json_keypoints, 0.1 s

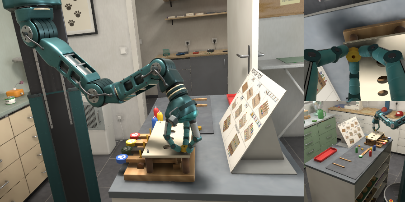R 528 359 115, -1 -1 -100, -94 -34 1, 20, tips 0 -20 151, 15 9 151, -16 9 152. Base. Camera 1151 67 466, -91 30 -28, 34 94 -10
{"arm": {"points": [528.9, 359.5, 235.0, 547.0, 365.7, 114.8, 509.1, 352.1, 115.1], "thumb": [0.0, -20.3, 151.1], "index": [14.8, 8.5, 151.3], "middle": [-15.6, 9.0, 151.7]}, "base": [0.0, 0.0, 0.000]}

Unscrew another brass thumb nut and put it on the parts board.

{"arm": {"points": [528.0, 359.7, 235.6, 539.9, 365.7, 115.6, 516.2, 352.6, 115.7], "thumb": [0.0, -21.3, 151.1], "index": [14.8, 8.6, 150.3], "middle": [-16.7, 9.0, 151.7]}}
